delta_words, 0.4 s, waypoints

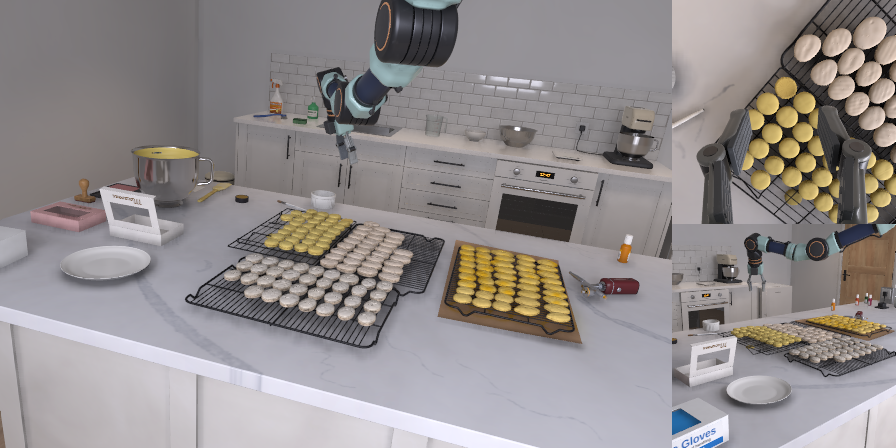R 66 321 1584, 31 94 14, 43 0 -90, 54. Base. Camera 562, 3 32 95, 100 -9 0

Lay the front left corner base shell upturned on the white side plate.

R down 95 tipaway 0 B500500500
